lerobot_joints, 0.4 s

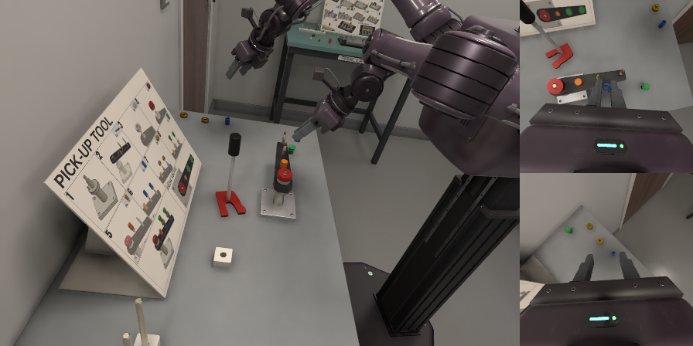R joints 135 35 -145 97 -66 -1 10, 592 -358 205, 37 -40 -84, -75 -66 -1, 48. L joints 105 4 -99 110 -72 -23 -9, 440 -109 157, 51 -23 -83, -41 -91 0, 15. Torso joints 740. Base. Camera 684 591 584, -18 -77 -62, -98 11 14
{"right_j1.pos": 134.5, "right_j2.pos": 34.5, "right_j3.pos": -145.0, "right_j4.pos": 97.1, "right_j5.pos": -66.0, "right_j6.pos": -1.0, "right_j7.pos": 10.3, "right_grip.pos": 43, "left_j1.pos": 104.6, "left_j2.pos": 4.1, "left_j3.pos": -99.4, "left_j4.pos": 109.7, "left_j5.pos": -72.2, "left_j6.pos": -23.0, "left_j7.pos": -8.9, "left_grip.pos": 13, "t1.pos": 740.0, "forward.pos": 0.0, "left.pos": 0.0, "turn_left.pos": 0.0}

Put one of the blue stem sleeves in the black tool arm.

{"right_j1.pos": 134.5, "right_j2.pos": 34.4, "right_j3.pos": -145.0, "right_j4.pos": 97.0, "right_j5.pos": -66.0, "right_j6.pos": -0.9, "right_j7.pos": 10.4, "right_grip.pos": 43, "left_j1.pos": 104.7, "left_j2.pos": -1.6, "left_j3.pos": -98.4, "left_j4.pos": 103.5, "left_j5.pos": -71.4, "left_j6.pos": -22.9, "left_j7.pos": -10.8, "left_grip.pos": 0, "t1.pos": 740.0, "forward.pos": -0.1, "left.pos": 0.1, "turn_left.pos": 0.0}
